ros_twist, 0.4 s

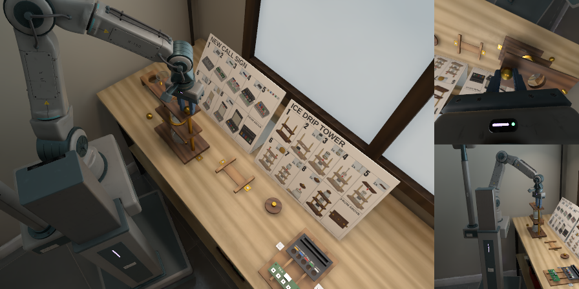R 57 -392 280, 0 -1 -100, 78 63 0, 26. Base. Camera -584 -202 1095, 49 -23 -84, -43 -90 -1

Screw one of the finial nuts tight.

twist: {linear: {x: 0.001, y: 0.001, z: -0.003}, angular: {x: 0.01, y: -0.01, z: -1.97}}
gripper: {position: 0.020}
cmd_vel: {linear: {x: 0.000, y: 0.000}, angular: {z: 0.000}}
